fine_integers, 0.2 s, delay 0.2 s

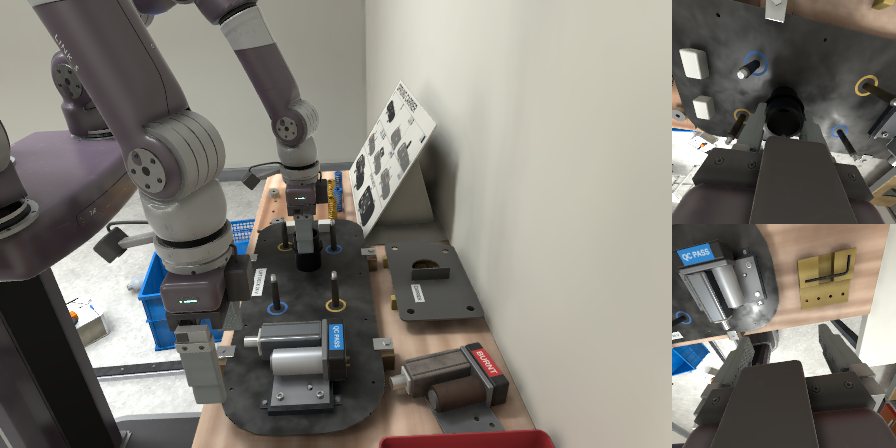R 376 -334 146, 0 -1 -100, 1 -100 1, 94. L 447 43 61, 0 0 -100, 1 -100 0, 48. Base. Camera 511 -697 497, -1 88 -48, 100 -2 -5
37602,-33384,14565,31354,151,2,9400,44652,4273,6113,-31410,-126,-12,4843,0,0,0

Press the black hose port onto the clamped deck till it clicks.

37607,-33364,14617,31337,150,2,9400,44625,4267,6129,-31403,-127,-2,6242,15,-14,-1
